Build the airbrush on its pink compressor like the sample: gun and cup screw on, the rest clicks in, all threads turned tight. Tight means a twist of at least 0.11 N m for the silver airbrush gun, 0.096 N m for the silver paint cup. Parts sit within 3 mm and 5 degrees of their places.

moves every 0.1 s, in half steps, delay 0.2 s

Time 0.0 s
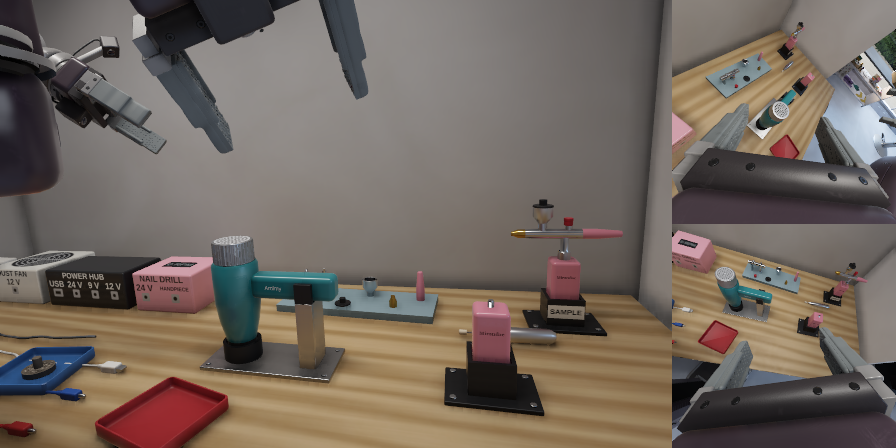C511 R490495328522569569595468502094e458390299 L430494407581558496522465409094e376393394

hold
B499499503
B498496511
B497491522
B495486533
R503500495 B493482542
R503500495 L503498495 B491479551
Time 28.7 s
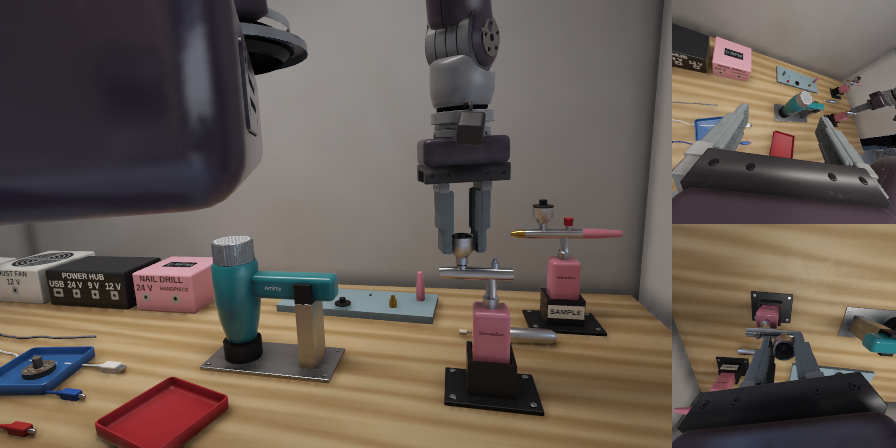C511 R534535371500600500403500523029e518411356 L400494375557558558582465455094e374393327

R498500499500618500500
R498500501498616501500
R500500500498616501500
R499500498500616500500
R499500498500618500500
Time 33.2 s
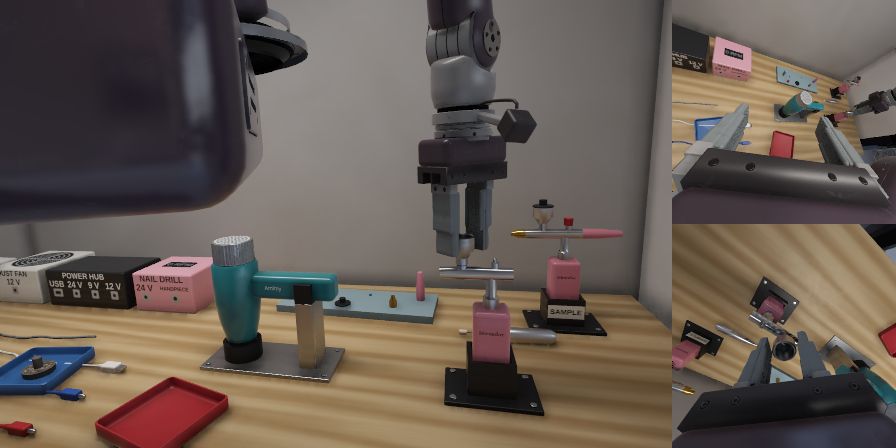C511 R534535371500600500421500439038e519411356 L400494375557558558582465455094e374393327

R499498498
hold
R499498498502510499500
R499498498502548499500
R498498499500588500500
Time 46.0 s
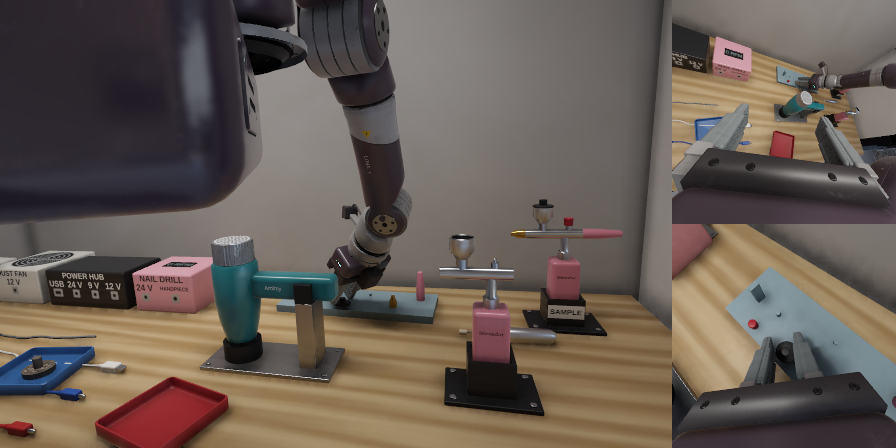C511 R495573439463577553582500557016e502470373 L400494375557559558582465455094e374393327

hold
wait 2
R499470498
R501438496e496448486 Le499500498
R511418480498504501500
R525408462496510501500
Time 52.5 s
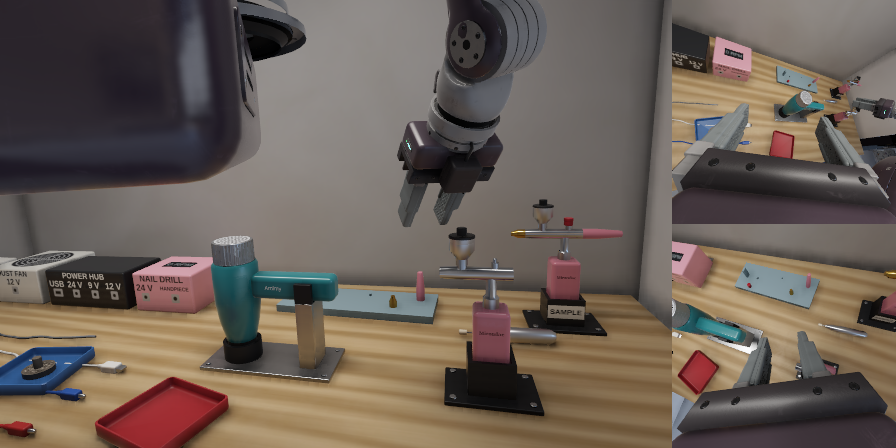C511 R521528385481578560597505525038e512418340 L400494375557558558582465455094e373393327

R433534569498478501500
R435536569500480500500
R438538570502484499500
R440540571502486499500
R444542572504488499500
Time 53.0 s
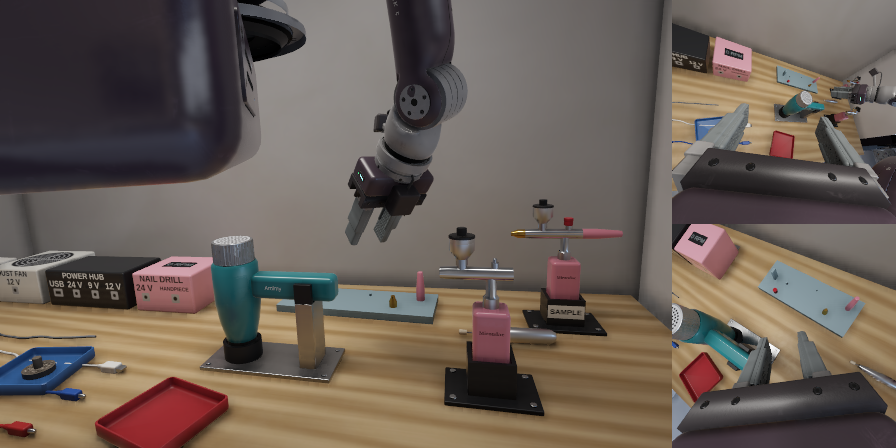C511 R504538405468579552589506545038e506429357 L400494375557558558582465455094e373393327

R447542574505490497500
R448540578507490496500
R450542577508492498500e475550564 Le499500498
R453544574508494498500
R465552557508496498500
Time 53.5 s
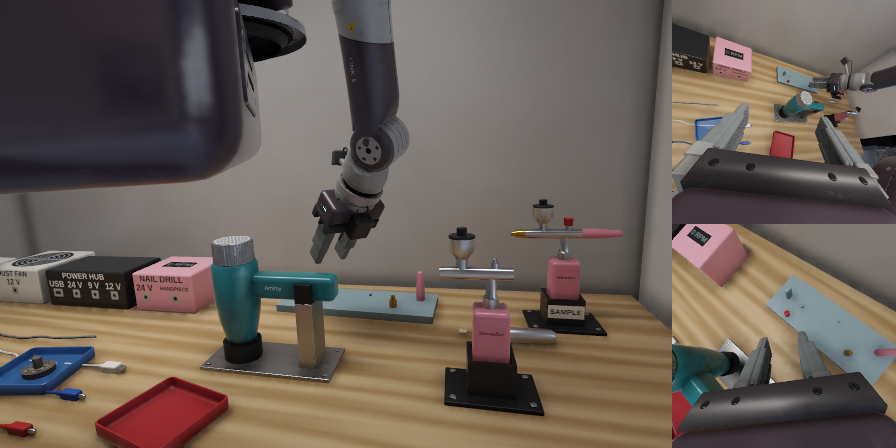C511 R489550426464578550583503555038e499442373 L400494375557559558582465455094e373393327

R477554539
R487552522504500499500
R492546510
R497526503
R500506500
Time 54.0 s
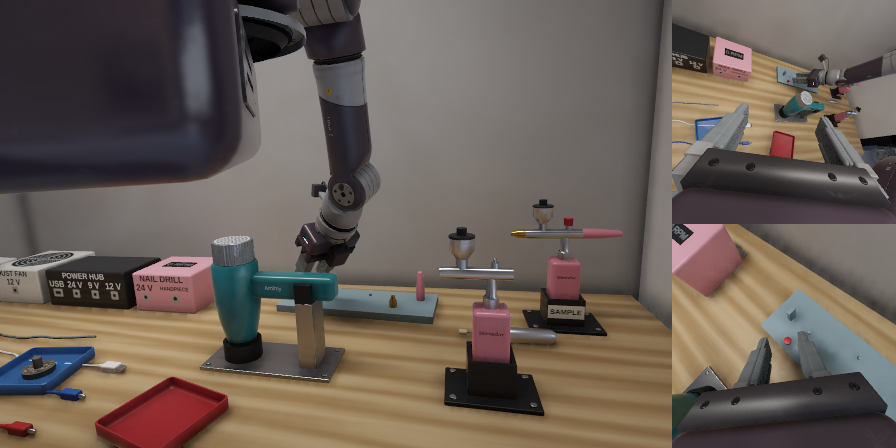C511 R481564438463577552582500558038e495458379 L400494375557559558582465455094e373393327

hold
hold
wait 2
R501498498
hold
hold
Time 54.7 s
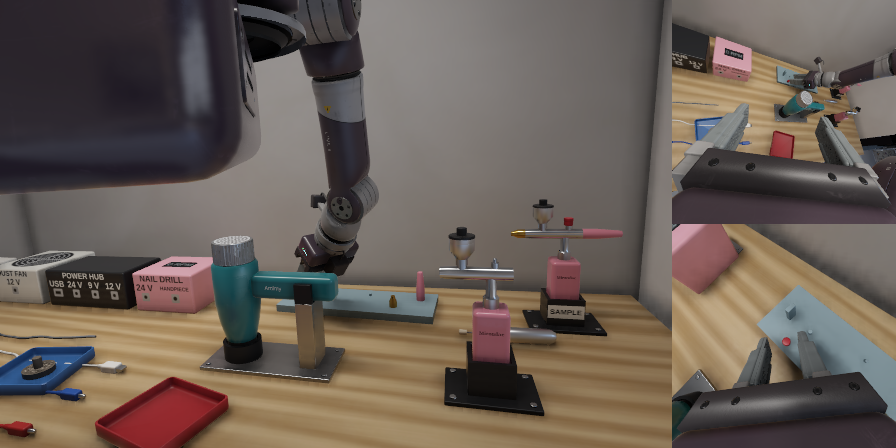C511 R481567438463577553582500557038e495460379 L400494375557558558582465455094e373393327

hold
R495512505500500500496
R491524513500500500492
R489528515
R491524513500502500500
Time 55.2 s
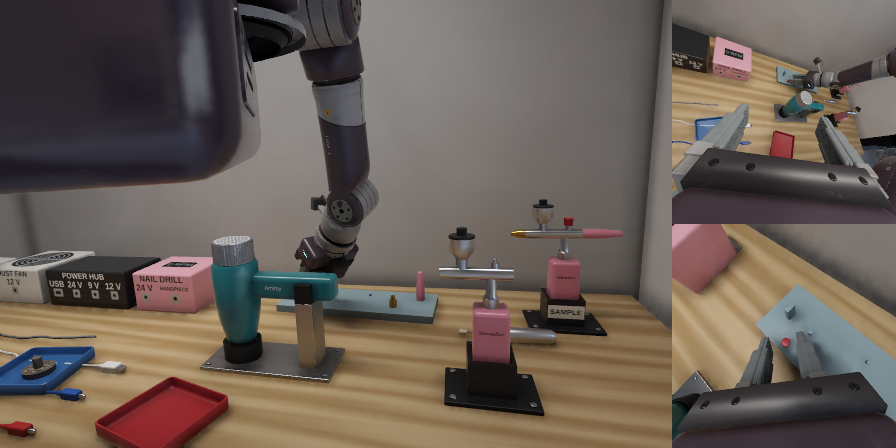C511 R481569439463577552582500558030e495461380 L400494375557558558582465455094e373393327

R494516508
R497508503
R498502501
hold
hold
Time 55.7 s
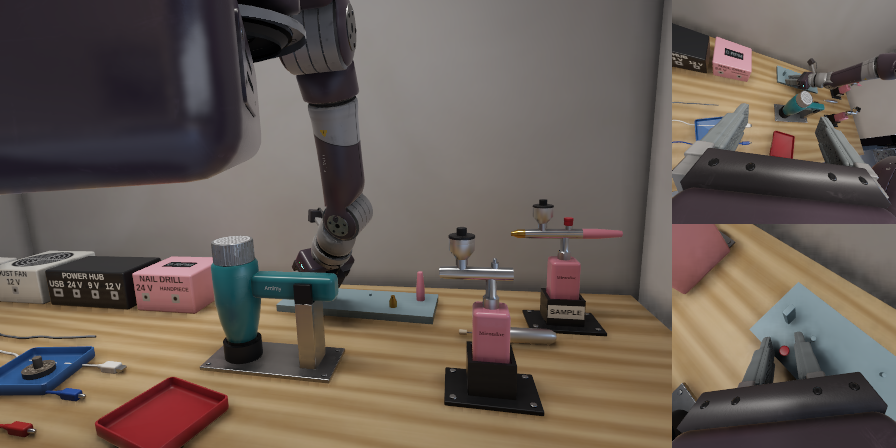C511 R479574442463577552582500557030e493467381 L400494375557559558582465455094e373393327

R499498498502500499470
hold
hold
hold
hold
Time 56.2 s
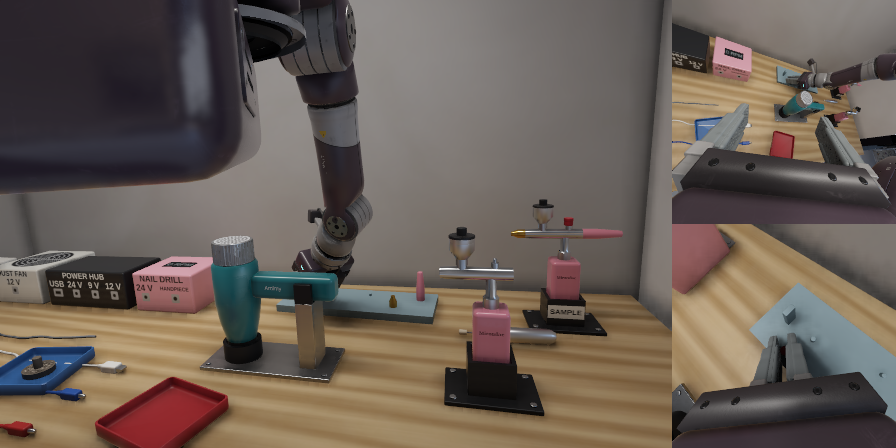C511 R479574442464577553582500557012e493468381 L400494375557558558582465455094e373393327

hold
R499472498
R503444497
R517422494498504501500
R536412487498508501500
R559416479500512500500
R574428475500516500500
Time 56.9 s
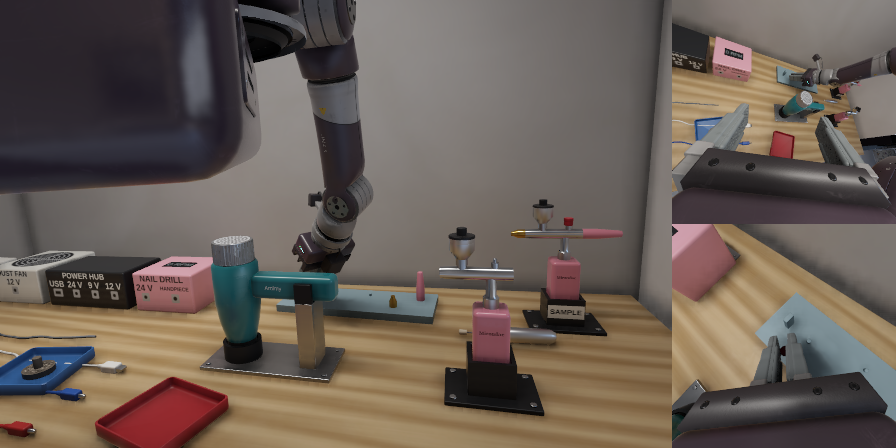C511 R481564442465577554583500556012e494458380 L400494375557558558582464455094e373393327

R582434475498518501500
R584436472498518499500
R586436472498520499500
R584436472498520501500
R583438468498518501500
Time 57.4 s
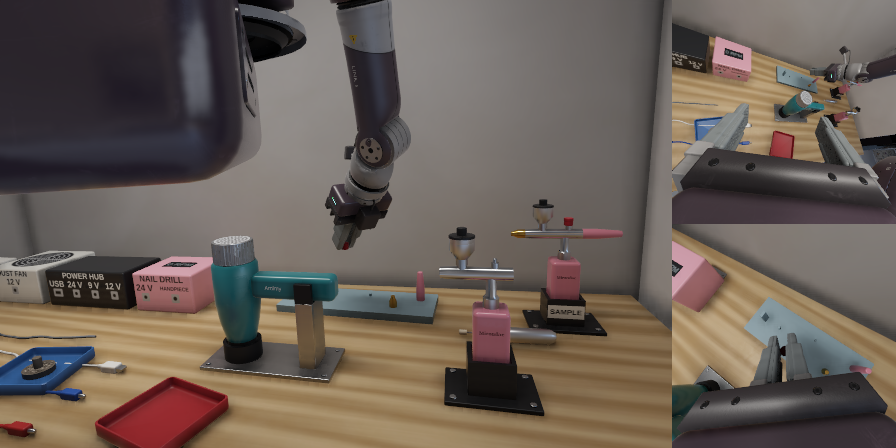C511 R501544436473577558590499543012e503438372 L400494375557558558582464455094e373393327

R583440462499518498500
R580444450499520498500
R575452439498522501500
R567462425500520500500
R558472415500518500500
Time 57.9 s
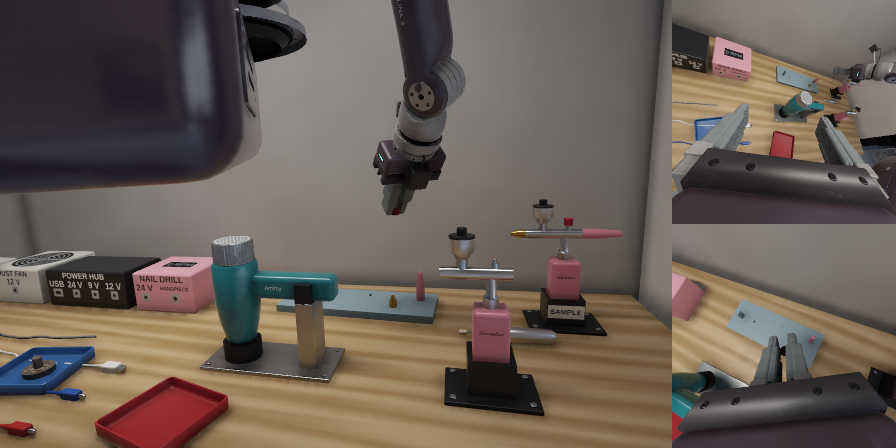C511 R523528426484577561597499526012e511424362 L400494375557558558582465455094e373393327

R548482407500518500500
R538492399500518500500
R529502395500516500500
R522508395500514500500
R520510394500514500500
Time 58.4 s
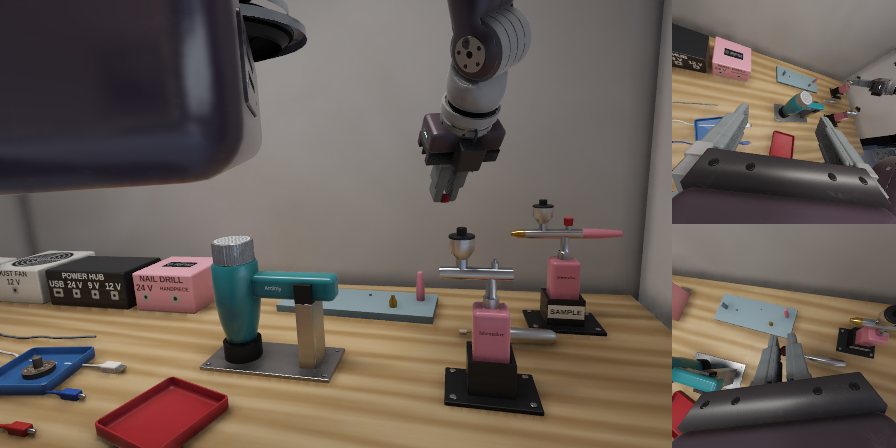C511 R538522402495577564600500508012e515416346 L400494375557558558582465455094e373393327

R518510396500514500500
R512518404500512500500
R507526416500510500500
R502532437
R497534457498502501500
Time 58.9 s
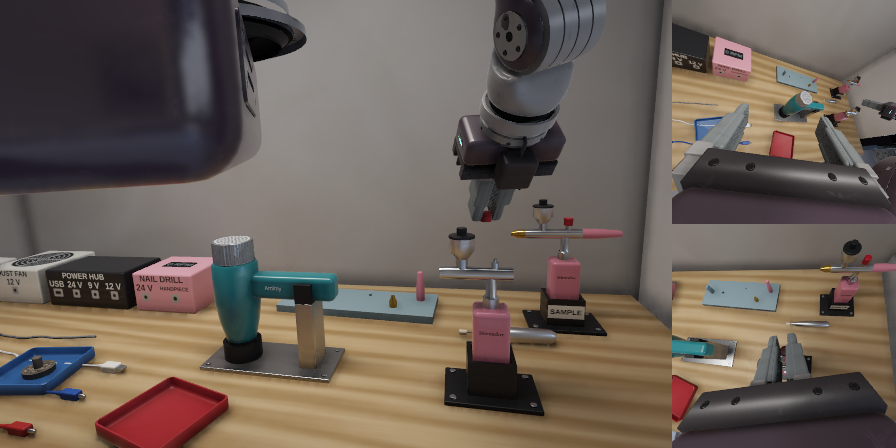C511 R543526372503576565600500495012e519418327 L400494375557558558582465455094e373393327

R496522478
hold
hold
hold
hold
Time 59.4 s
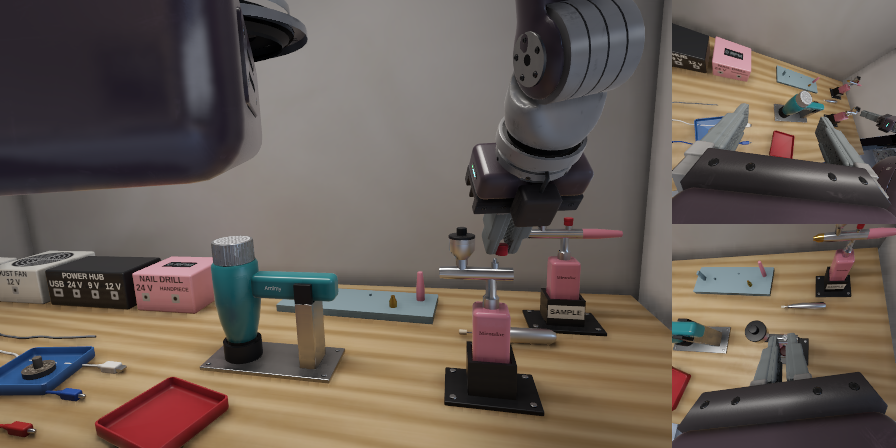C511 R543532365504576565600500493012e521421324 L400494375557558558582465455094e373393327

R499500513
R502504524500502500500
R501504529
R500504525
R500506515
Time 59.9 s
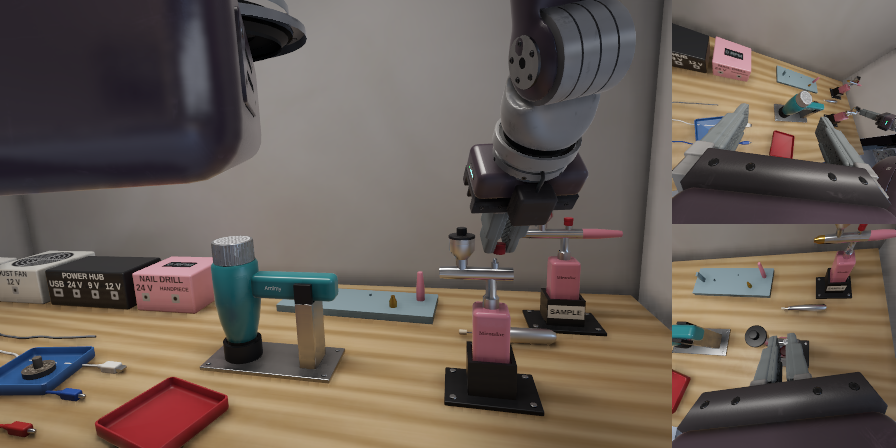C511 R544532368505576564600500493012e521422327 L400494375557558558582465455094e373393327

R499510504
R499512498
R499510498
R498506499
hold
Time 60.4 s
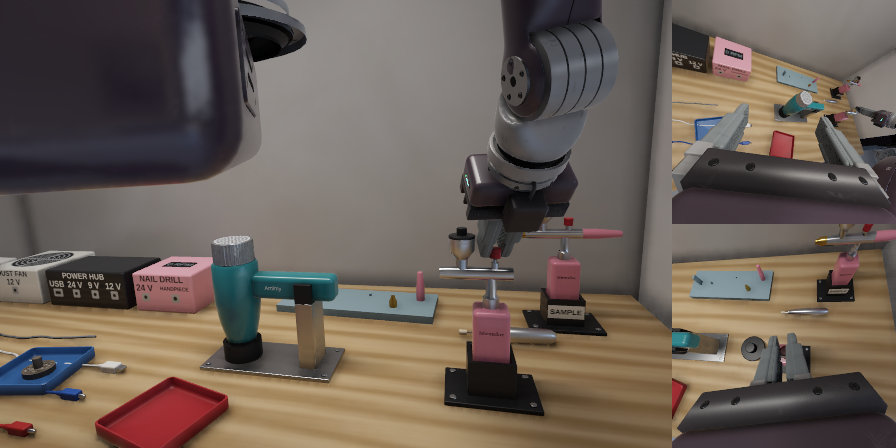C511 R544535371505576565600500493012e522425328 L400494375557558558582465455094e373393327

hold
hold
R499506502
R499512504
R499518504
R500522506
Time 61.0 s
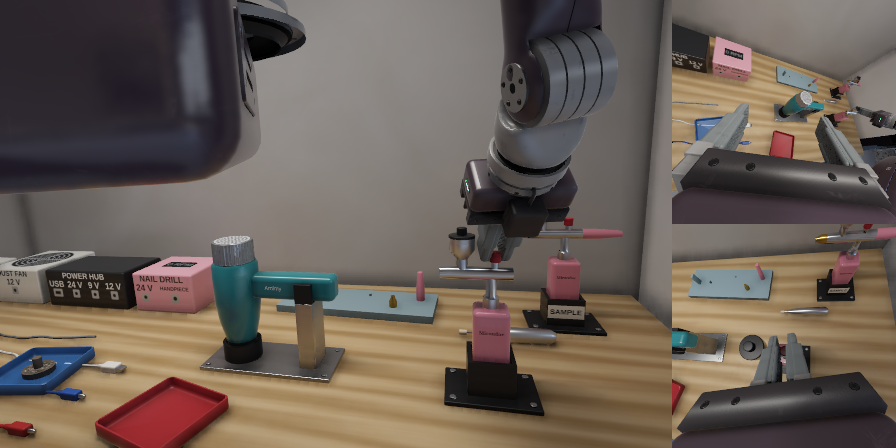C511 R544536371505576565600500493012e522425329 L399494375557558558582465455094e373393327

R500522506
hold
R500522506
hold
R500518506
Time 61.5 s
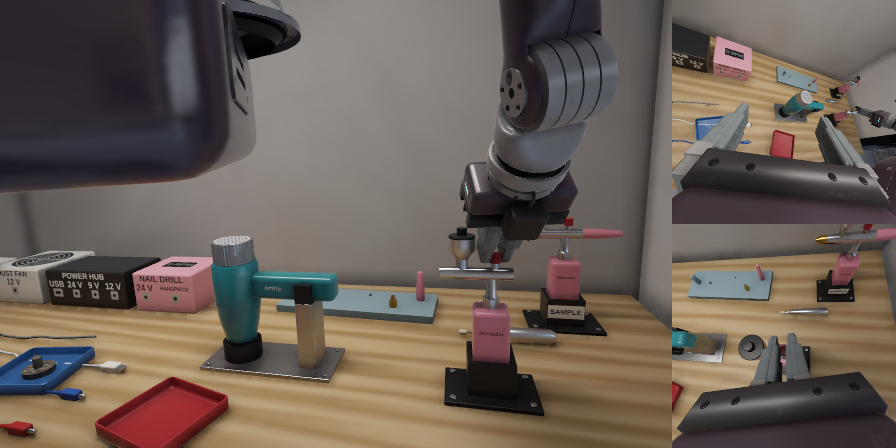C511 R544536371505575566600499493012e523426329 L399494375557558558582464455094e373393327

R499510502
R498502499
R498500499
R498500499498500501510
R499500498499500498506
R499494496
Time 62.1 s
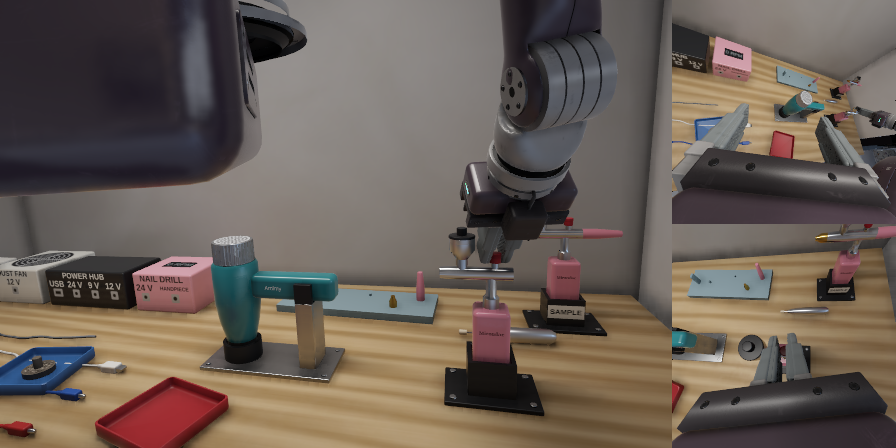C511 R544536371505576565600500493017e522426328 L400494375557559558582465455094e373393327

R497476482500500500500
R497458472498498501500
R499444490496484491500
R500442516493468481500
R499460546487448472500
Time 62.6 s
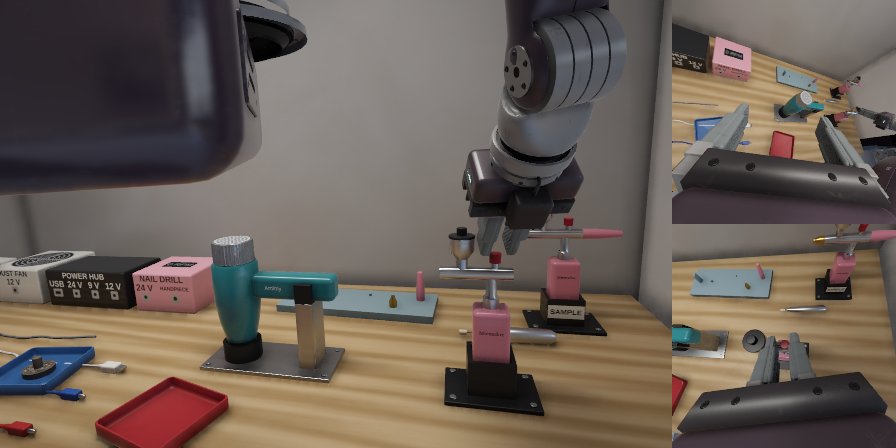C511 R544530367505577564600498494018e519418326 L400494375557558558582465455094e373393327

R497482567480434464510
R491502570477428460500
R488514565477428460511
R485522562475430459500
R483530562474434455500
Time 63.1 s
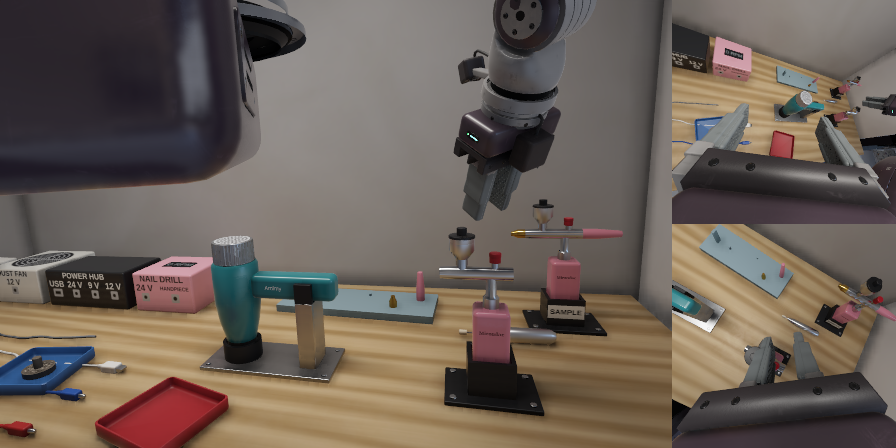C511 R543524382497586550583474550039e515413339 L400494375557558558582465455094e373393327

R479540570473440451500
R476546574473446451500
R469552572474452449500
R464556569478454446500
R459556566482450445500
